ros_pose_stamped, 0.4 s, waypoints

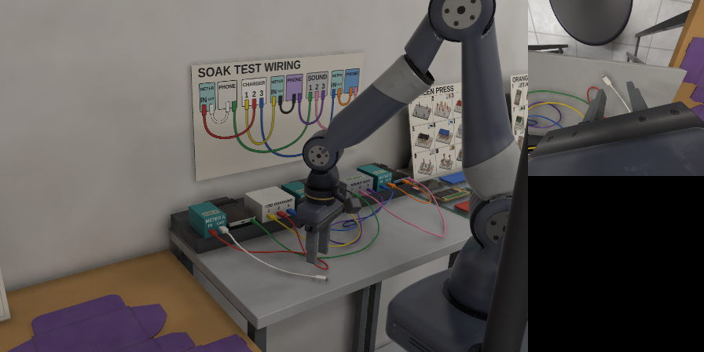R 324 204 77, 0 1 -100, -39 92 0, 40. Base. Camera -379 798 591, 78 -51 -35, -54 -84 1
pose: {position: {x: 0.3236, y: 0.2042, z: 0.0773}, orientation: {x: -0.199, y: 0.980, z: 0.003, w: 0.001}}
gripper: {position: 0.0401}
base: {forward: 0.0000, left: 0.0000, turn_left: 0.000}

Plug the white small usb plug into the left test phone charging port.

pose: {position: {x: 0.3289, y: 0.1950, z: 0.0573}, orientation: {x: -0.195, y: 0.981, z: 0.003, w: 0.001}}
gripper: {position: 0.0281}
base: {forward: 0.0001, left: 0.0000, turn_left: 0.000}
